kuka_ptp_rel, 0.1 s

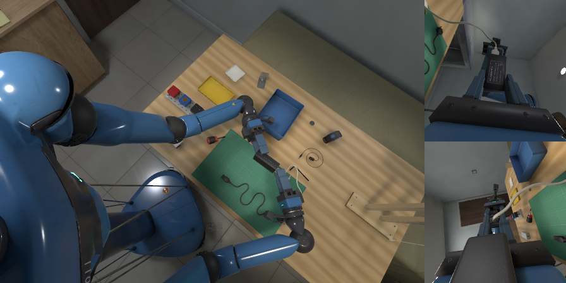R joints 9 13 88 82 -87 10, 566 -70 238, 24 96 -13, -1 -13 -99, 21. L joints 3 26 57 -84 104 -5, 546 22 234, -18 -98 13, 1 13 99, 44. Torso joints 703. Base. Camera 265 -63 1014, 16 25 -96, 91 -41 4

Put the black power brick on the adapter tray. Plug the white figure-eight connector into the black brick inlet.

R: GRIP(41.7)
L: GRIP(33.2)
